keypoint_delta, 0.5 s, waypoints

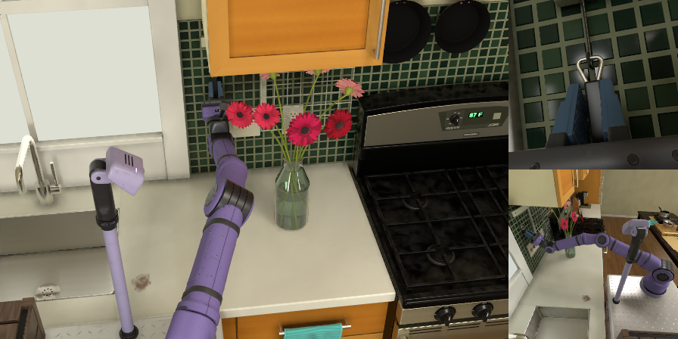R -133 1119 1857, -10 -65 75, 99 0 13, 17. Camera 1500, -1 62 79, 100 1 0

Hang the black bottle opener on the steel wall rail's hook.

R498507506517492496484492492
